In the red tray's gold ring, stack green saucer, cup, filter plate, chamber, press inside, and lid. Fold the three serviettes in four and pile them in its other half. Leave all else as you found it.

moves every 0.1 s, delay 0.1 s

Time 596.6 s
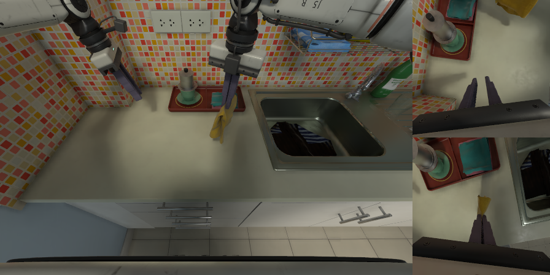C550 R515578350493600504589508456003e578514300 L436583371524597506527500404024e401515294 E500550

R504497507503514503500
R504498510503513503500
R503498511504513504500
R503498512505514504500
R504498512506514504500
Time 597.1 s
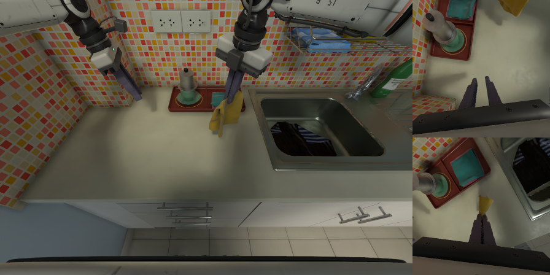C550 R517576355489599513574517435003e582513298 L436583371524597506527500404024e401515294 E500550

R503499512506513504500
R503499513505513504500
R504498513505513504500
R504498513506513504500
R504498513506514504500
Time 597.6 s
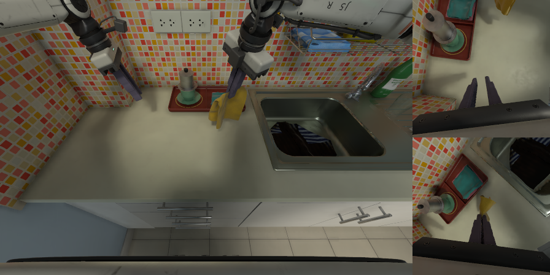C550 R519575362487596526553529420003e586513296 L436583371524597506527500404024e401515294 E500550

R504498512505514504500
R503498512505513503500e501495498
R503498514506513503500e500494498
R503498514507513504500
R503499516507512503500
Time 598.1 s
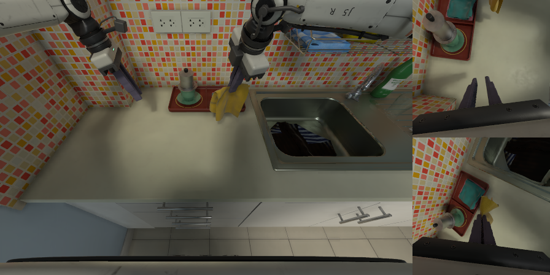C550 R522574369489591540529541413003e588512295 L436583371524597506527500404024e401515294 E500550

R502498519508511503500
R500498520510511502500
R500498521511511501500
R500497522511510501500
R500498524511508502500
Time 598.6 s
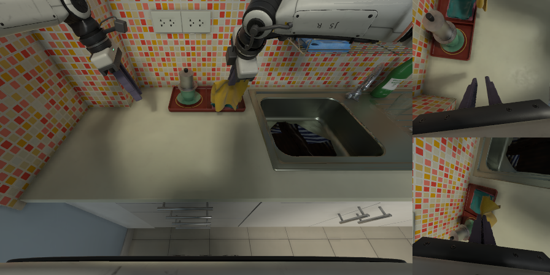C550 R522573380496582557508557418003e585511296 L436583371524597506527500404024e401515294 E500550

R500499527511507502500
R500500529511505501500
R499500531511502500500
R499499533512501500500
R499500534512500500500
